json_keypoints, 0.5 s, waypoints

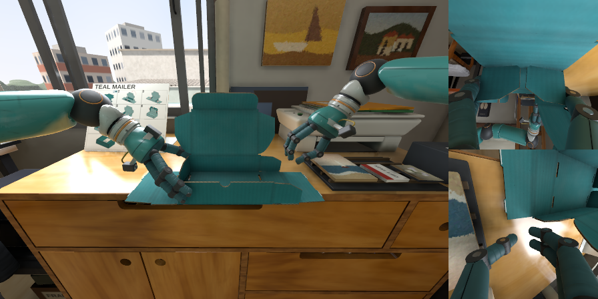R 593 -201 42, 7 52 -85, -6 85 52, 18, tips 0 -18 146, 12 17 147, -12 17 146. L 513 81 36, 0 -77 -64, 100 -1 1, 120, tips 0 67 146, 12 -69 148, -12 -72 147. Base. Head 0 23. Camera 200 0 229, 92 0 -39, 0 -100 0
{"right": {"points": [584.6, -263.1, 144.4, 594.0, -217.1, 32.3, 591.9, -184.5, 52.0], "thumb": [0.0, -18.2, 145.6], "index": [11.5, 16.9, 146.9], "middle": [-11.5, 17.1, 146.4]}, "left": {"points": [512.9, 173.1, 112.2, 582.7, 79.9, 36.5, 442.8, 81.4, 34.9], "thumb": [0.0, 66.6, 146.0], "index": [11.5, -69.1, 148.1], "middle": [-11.5, -71.7, 146.6]}, "base": [0.0, 0.0, 0.000], "head": [0.000, 0.401]}

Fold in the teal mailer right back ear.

{"right": {"points": [546.8, -214.6, 133.3, 556.0, -168.4, 21.3, 553.8, -135.9, 41.0], "thumb": [0.0, -18.3, 145.4], "index": [11.5, 16.6, 147.0], "middle": [-11.5, 17.4, 146.9]}, "left": {"points": [512.2, 174.7, 108.8, 574.3, 81.6, 33.0, 450.0, 83.1, 31.3], "thumb": [0.0, 33.6, 149.1], "index": [11.5, -28.0, 152.9], "middle": [-11.5, -57.4, 150.9]}, "base": [-0.1, 0.0, 0.000], "head": [-0.002, 0.398]}
